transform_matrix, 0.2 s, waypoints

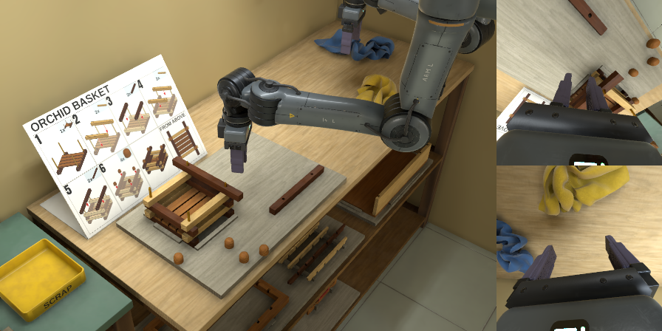R 335 -375 174, 0 0 -100, 0 100 0, 94. L 422 260 132, 0 -1 -100, -25 97 0, 30. Base. Camera -20 1189 958, 32 -71 -63, -91 -41 0
right matrix: -1.000 0.000 0.000 0.335 0.000 1.000 0.000 -0.375 0.000 0.000 -1.000 0.174; gripper: 0.094
left matrix: -0.968 -0.250 -0.002 0.422 -0.250 0.968 -0.005 0.260 0.004 -0.004 -1.000 0.132; gripper: 0.030
base: 0.000 0.000 0.000

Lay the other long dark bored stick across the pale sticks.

left matrix: -0.917 -0.399 -0.002 0.405 -0.399 0.917 -0.005 0.248 0.004 -0.004 -1.000 0.125
